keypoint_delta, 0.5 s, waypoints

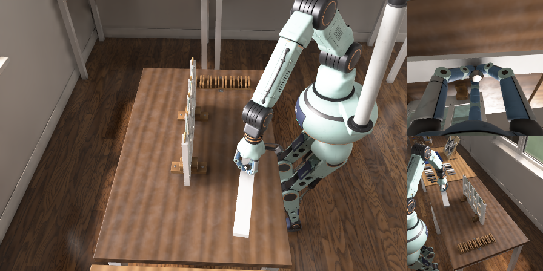R 156 975 767, -3 100 -5, -65 -5 -76, 4, tips 0 -10 143, 9 6 144, -9 5 144. Base. Camera 1097, 0 72 69, 100 0 0

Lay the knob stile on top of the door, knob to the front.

R510423532469492439464484462t500510494i478490484m519493488 B500500500
